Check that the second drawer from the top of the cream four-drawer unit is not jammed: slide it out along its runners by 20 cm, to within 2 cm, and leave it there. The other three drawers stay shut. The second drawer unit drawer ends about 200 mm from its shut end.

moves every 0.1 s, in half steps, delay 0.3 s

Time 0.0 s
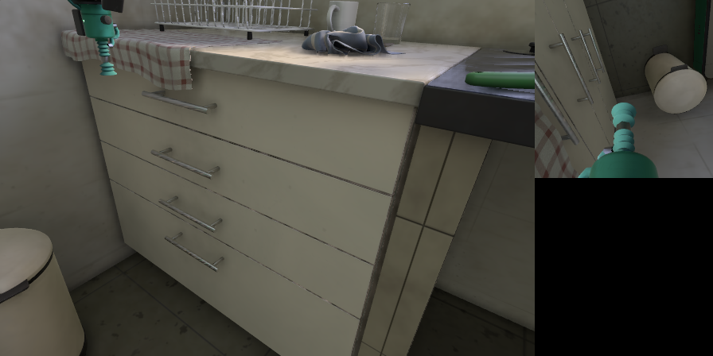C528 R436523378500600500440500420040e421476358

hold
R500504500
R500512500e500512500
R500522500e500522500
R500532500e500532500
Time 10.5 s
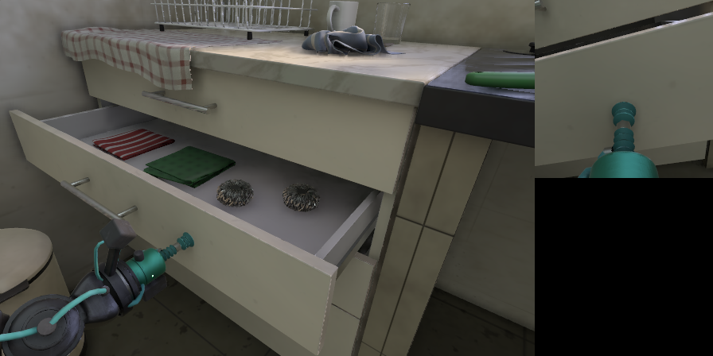C528 R471575341560500580580500440000e421567292

hold
R500500500
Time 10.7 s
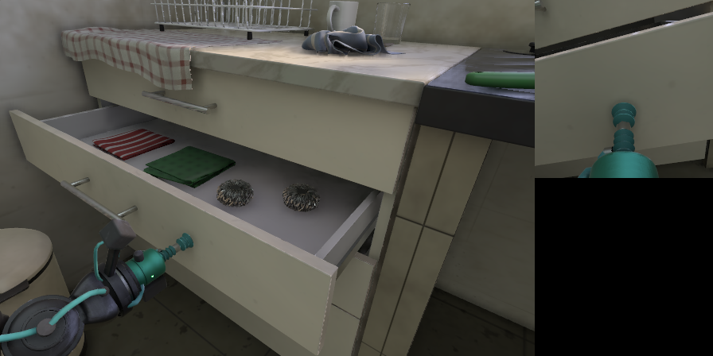C528 R471575340560500580580500440040e421567291

R498500498
R497500492
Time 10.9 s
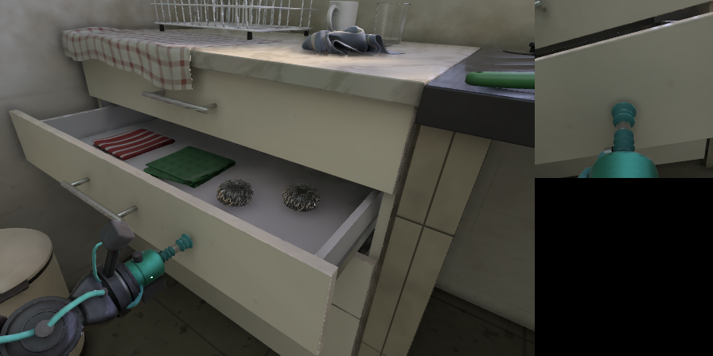C528 R471575340560500580580500440040e421567291

R497500477
R497500459
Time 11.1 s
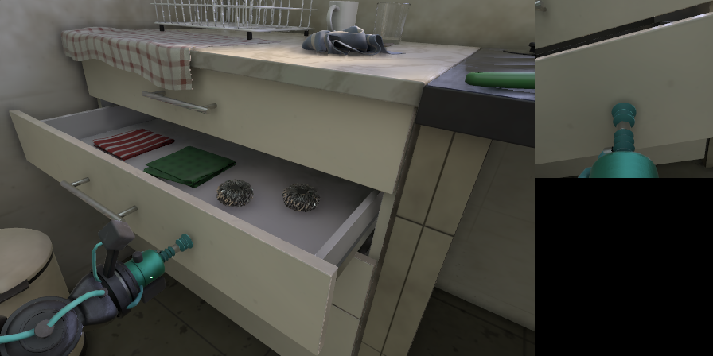C528 R471575340560500580580500440040e421567291

R499500439
R503500424
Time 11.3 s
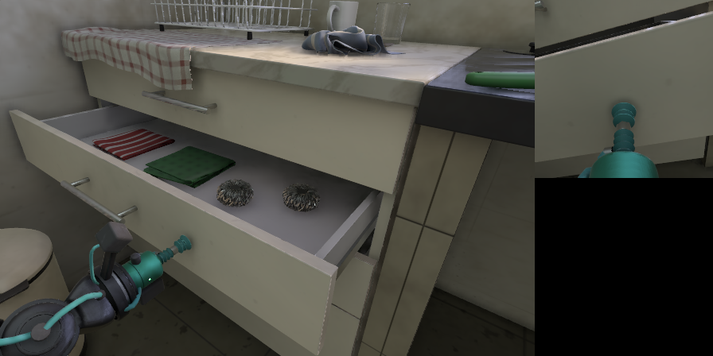C528 R471575339560500580580500440040e421567290

R510498421
R518500422
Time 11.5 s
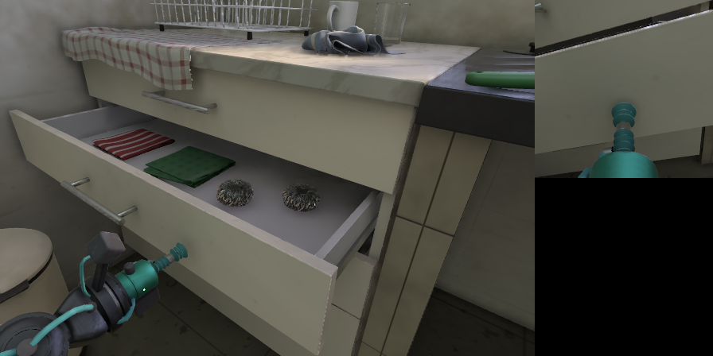C528 R470575333560500580580500440040e420566287

R516502437
R512502455
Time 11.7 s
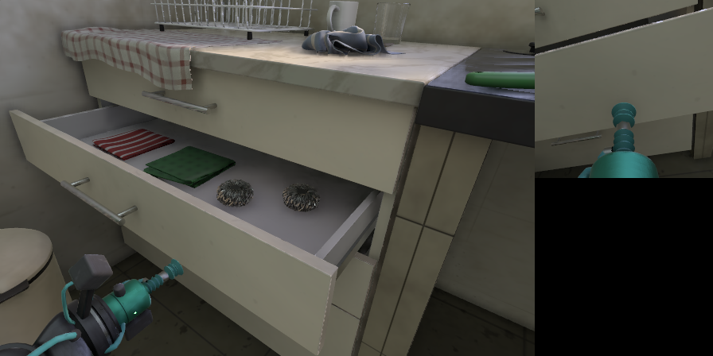C528 R471575325560500580580500440040e420566280

R507500479
R503500492500500500500
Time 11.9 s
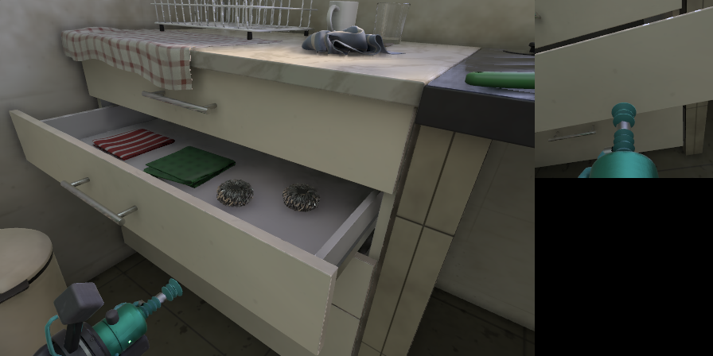C528 R473575316560500580580500440040e421566273

hold
hold
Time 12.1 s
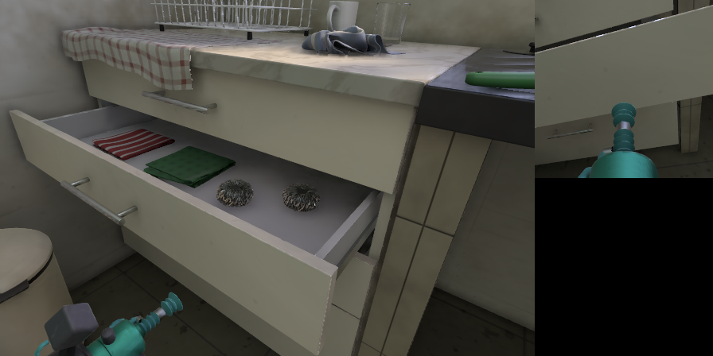C528 R474576312560500580580500440040e422566269

hold
hold
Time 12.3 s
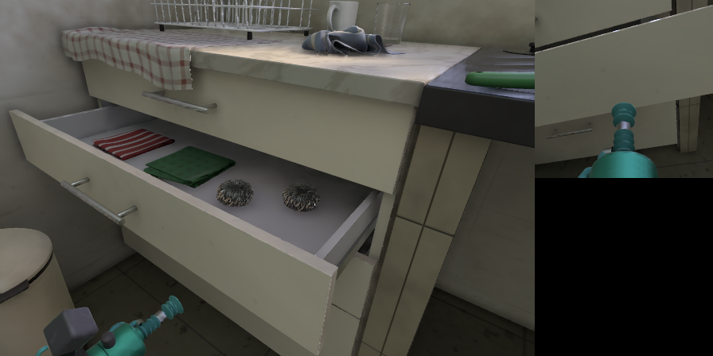C528 R474575312560500580580500440040e422566268

hold
hold
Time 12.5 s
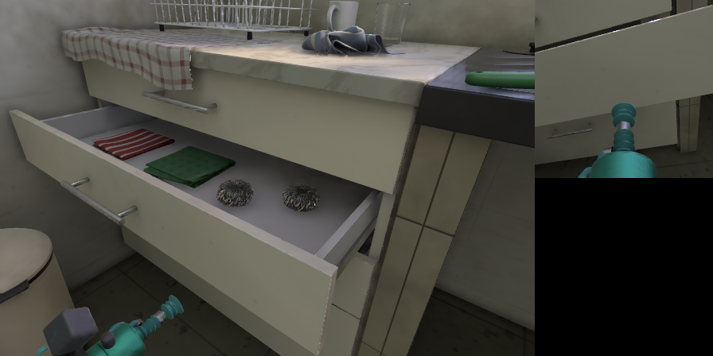C528 R474575312560500580580500440040e422566268

hold
hold
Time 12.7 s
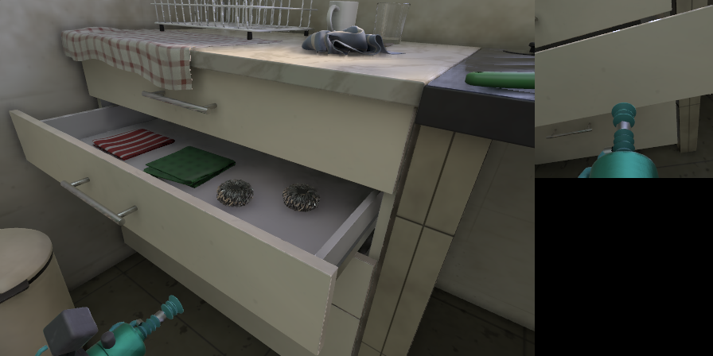C528 R474575312560500580580500440040e422566268

hold
hold
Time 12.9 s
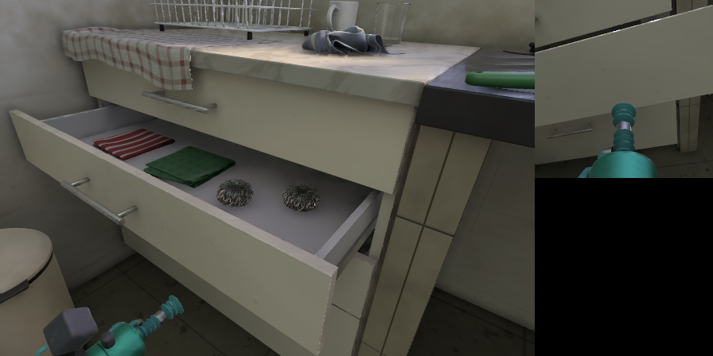C528 R474575312560500580580500440040e422566268

hold
hold
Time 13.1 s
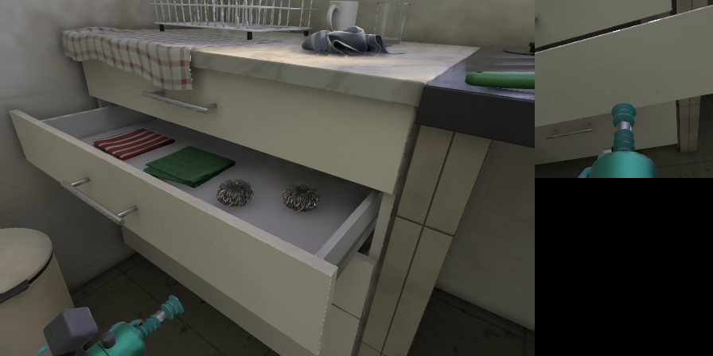C528 R474575312560500580580500440040e422566268

hold
hold
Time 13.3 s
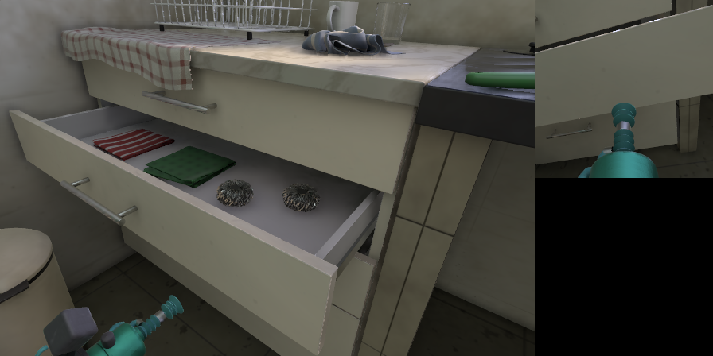C528 R474575312560500580580500440040e422566268

hold
hold
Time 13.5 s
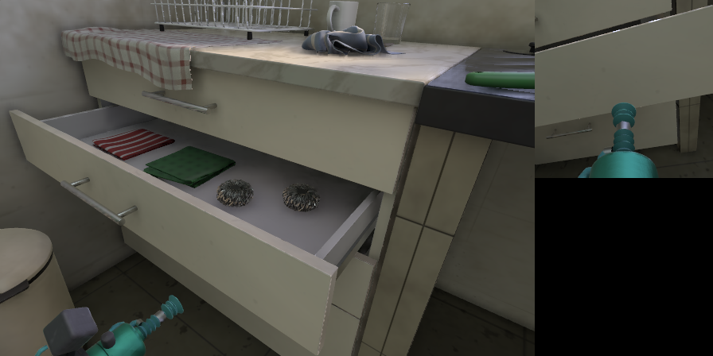C528 R474575312560500580580500440040e422566268

hold
hold
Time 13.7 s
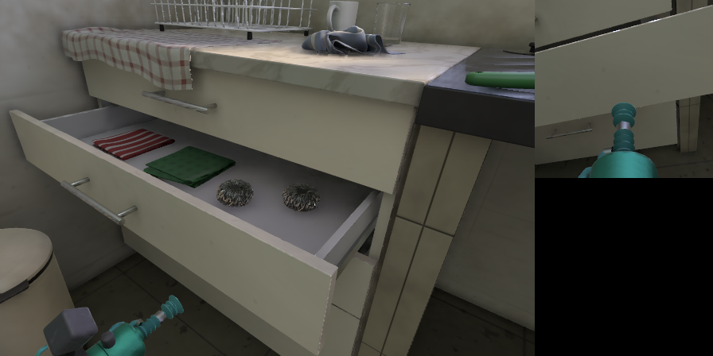C528 R474575312560500580580500440040e422566268

done
